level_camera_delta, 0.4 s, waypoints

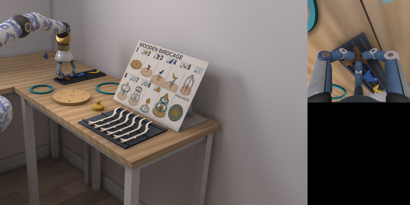R -430 660 1862, -1 100 0, 29 0 96, 19, tips 0 -19 132, 15 8 133, -14 7 133. Base. Camera 1478, 2 38 92, 100 -6 0

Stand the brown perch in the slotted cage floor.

R501471499500500500485t500502498i495498497m505498497
